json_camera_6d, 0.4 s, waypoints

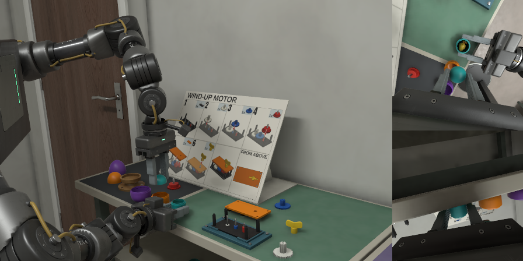R -48 205 1099, 58 -5 81, -81 -9 58, 38. L -99 125 1120, 6 97 23, -57 22 -79, 38. Camera 1271, -6 -97 -23
{"right": {"position": [-0.048, 0.205, 1.099], "rotation": [-0.043, 0.995, 0.093, -0.813, -0.089, 0.576], "gripper": 0.038}, "left": {"position": [-0.099, 0.125, 1.120], "rotation": [0.818, 0.085, -0.569, -0.572, 0.218, -0.790], "gripper": 0.038}}

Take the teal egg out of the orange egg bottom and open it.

{"right": {"position": [-0.049, 0.204, 1.099], "rotation": [-0.031, 0.996, 0.084, -0.860, -0.069, 0.505], "gripper": 0.030}, "left": {"position": [-0.106, 0.123, 1.133], "rotation": [0.813, 0.086, -0.577, -0.580, 0.217, -0.785], "gripper": 0.031}}
